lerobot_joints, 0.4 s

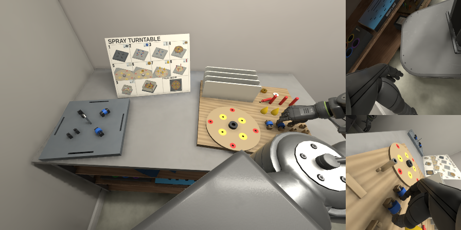R joints 92 129 -112 80 135 -67 -119, 144 -642 881, 19 -17 -97, 66 75 0, 21, tips 13 15 105, 12 63 105, 5 36 62, -8 33 55, -18 32 50. L joints 13 35 -106 61 -12 -19 64, 110 257 432, -30 35 -89, -57 68 46, 81, tips 13 10 103, 18 -89 104, 3 -90 105, -11 -90 102, -24 -88 86. Torso joints 712. Base. Head -32 52. Camera 114 -42 1376, 52 -33 -79, -53 -85 0
{"right_j1.pos": 91.9, "right_j2.pos": 129.0, "right_j3.pos": -111.9, "right_j4.pos": 80.0, "right_j5.pos": 134.8, "right_j6.pos": -67.3, "right_j7.pos": -118.8, "right_grip.pos": 27, "right_thumb_x.pos": 12.7, "right_thumb_y.pos": 15.4, "right_thumb_z.pos": 104.5, "right_index_x.pos": 12.3, "right_index_y.pos": 63.1, "right_index_z.pos": 105.5, "right_middle_x.pos": 4.9, "right_middle_y.pos": 35.9, "right_middle_z.pos": 62.2, "right_ring_x.pos": -8.3, "right_ring_y.pos": 33.3, "right_ring_z.pos": 54.9, "right_little_x.pos": -18.0, "right_little_y.pos": 32.4, "right_little_z.pos": 49.7, "left_j1.pos": 12.8, "left_j2.pos": 35.2, "left_j3.pos": -105.7, "left_j4.pos": 61.4, "left_j5.pos": -12.0, "left_j6.pos": -19.0, "left_j7.pos": 64.4, "left_grip.pos": 100, "left_thumb_x.pos": 12.6, "left_thumb_y.pos": 10.3, "left_thumb_z.pos": 103.3, "left_index_x.pos": 17.7, "left_index_y.pos": -89.0, "left_index_z.pos": 104.3, "left_middle_x.pos": 3.3, "left_middle_y.pos": -89.5, "left_middle_z.pos": 105.2, "left_ring_x.pos": -10.5, "left_ring_y.pos": -90.1, "left_ring_z.pos": 102.1, "left_little_x.pos": -23.7, "left_little_y.pos": -87.9, "left_little_z.pos": 85.7, "t1.pos": 712.1, "forward.pos": 0.0, "left.pos": 0.0, "turn_left.pos": 0.0, "pan.pos": -32.2, "tilt.pos": 51.8}

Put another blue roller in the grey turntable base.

{"right_j1.pos": 94.1, "right_j2.pos": 128.3, "right_j3.pos": -115.4, "right_j4.pos": 78.6, "right_j5.pos": 134.7, "right_j6.pos": -66.2, "right_j7.pos": -120.5, "right_grip.pos": 27, "right_thumb_x.pos": 12.9, "right_thumb_y.pos": 15.5, "right_thumb_z.pos": 104.6, "right_index_x.pos": 12.2, "right_index_y.pos": 62.7, "right_index_z.pos": 105.4, "right_middle_x.pos": 4.7, "right_middle_y.pos": 36.3, "right_middle_z.pos": 61.8, "right_ring_x.pos": -8.4, "right_ring_y.pos": 33.3, "right_ring_z.pos": 54.5, "right_little_x.pos": -17.5, "right_little_y.pos": 32.5, "right_little_z.pos": 49.2, "left_j1.pos": 12.8, "left_j2.pos": 35.2, "left_j3.pos": -105.6, "left_j4.pos": 61.4, "left_j5.pos": -12.0, "left_j6.pos": -19.0, "left_j7.pos": 64.4, "left_grip.pos": 100, "left_thumb_x.pos": 12.6, "left_thumb_y.pos": 10.3, "left_thumb_z.pos": 103.3, "left_index_x.pos": 17.7, "left_index_y.pos": -89.0, "left_index_z.pos": 104.3, "left_middle_x.pos": 3.3, "left_middle_y.pos": -89.5, "left_middle_z.pos": 105.2, "left_ring_x.pos": -10.5, "left_ring_y.pos": -90.1, "left_ring_z.pos": 102.1, "left_little_x.pos": -23.7, "left_little_y.pos": -87.9, "left_little_z.pos": 85.7, "t1.pos": 712.1, "forward.pos": 0.0, "left.pos": 0.0, "turn_left.pos": 0.0, "pan.pos": -32.2, "tilt.pos": 51.8}
